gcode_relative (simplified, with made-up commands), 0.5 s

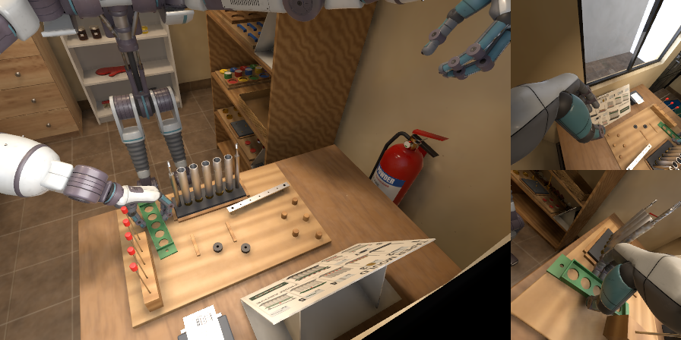R 536 -79 40, 16 4 -99, -15 99 2, 47, tips 22 24 153, 34 92 154, 9 91 155. L 808 542 596, -26 -47 -85, -96 20 18, 42, tips 22 -27 153, 30 -89 155, 6 -89 154. Base. Camera 1145 -17 807, -63 32 -71, 41 91 4

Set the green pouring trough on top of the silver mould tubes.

T1 G91 G1 X-0.3 Y0.6 Z15.6 A0.0 B0.0 C0.0 S32.6
